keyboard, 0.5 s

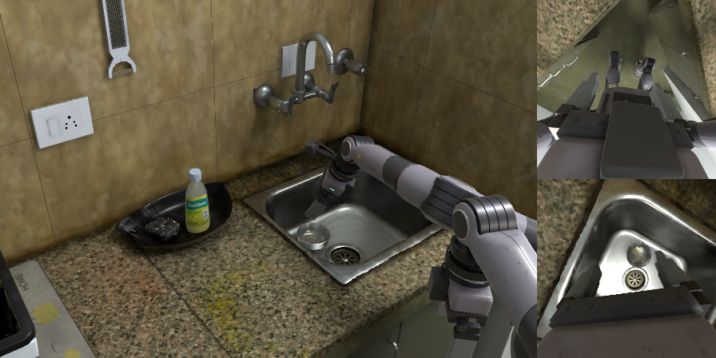R 138 824 1153, -36 88 32, 30 -22 93, 94. L 278 640 562, 0 100 0, 14 0 99, 94. Camera 1745, 1 55 83, 100 -2 0

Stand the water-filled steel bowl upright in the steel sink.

R> a1 r18 s5
